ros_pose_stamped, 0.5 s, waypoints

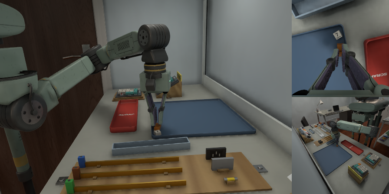R 625 12 38, 0 1 -100, -95 30 0, 7. Base. Camera 561 -579 288, 5 96 -29, 100 -7 -6
pose: {position: {x: 0.6249, y: 0.0120, z: 0.0375}, orientation: {x: -0.593, y: 0.805, z: 0.002, w: 0.001}}
gripper: {position: 0.0070}
base: {forward: 0.0000, left: 0.0000, turn_left: 0.000}

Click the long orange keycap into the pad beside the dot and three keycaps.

pose: {position: {x: 0.6258, y: 0.0130, z: 0.0288}, orientation: {x: -0.593, y: 0.805, z: 0.002, w: 0.001}}
gripper: {position: 0.0085}
base: {forward: -0.0002, left: 0.0000, turn_left: 0.000}
